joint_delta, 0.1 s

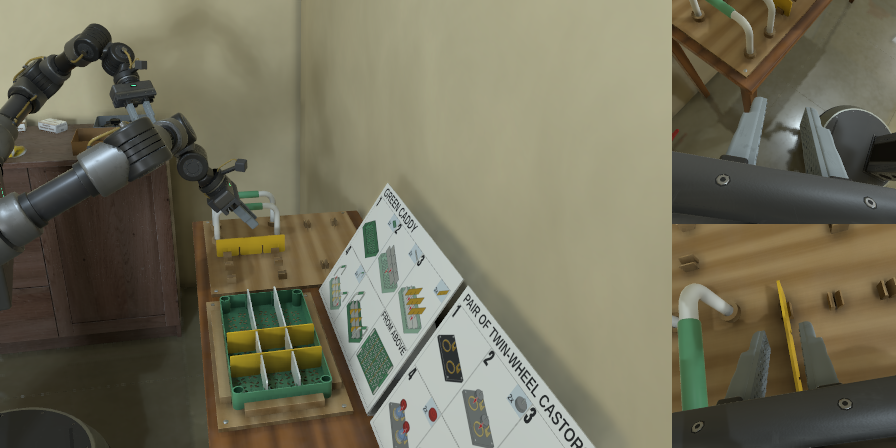R joints 117 3 -112 84 -72 -10 0, 681 -70 905, 63 -10 -77, -17 -99 -1, 27. L joints 123 62 -84 103 -72 42 -100, 493 288 1062, 20 -69 -69, -96 -27 0, 31. Torso joints 529. Base. Camera 290 -1487 1606, 36 82 -44, 92 -39 3

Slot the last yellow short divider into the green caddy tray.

R493497495499501494501500 L500500500500500500500500 B500500500
